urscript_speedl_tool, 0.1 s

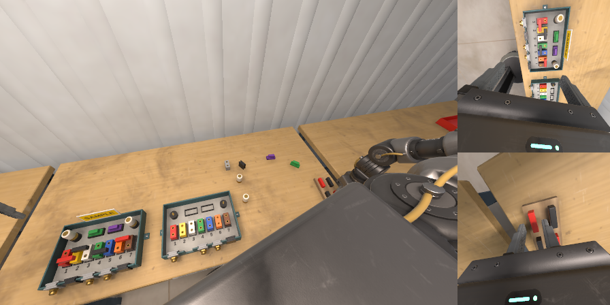R 529 689 354, -1 100 0, -100 -1 -7, 32. L -507 383 79, 0 100 0, 7 0 100, 110. Base. Head -28 49. Camera 756, 0 75 66, 100 0 0

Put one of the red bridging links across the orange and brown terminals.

speedl(in_tool([0.000, 0.000, 0.000, 0.00, 0.00, 0.00]), a=5) # right
rq_move(180) # right
speedl(in_tool([0.000, 0.000, 0.000, 0.00, 0.00, 0.00]), a=5) # left
rq_move(0) # left
set_base([0.000, 0.000, 0.00])
set_head([0.00, 0.00])
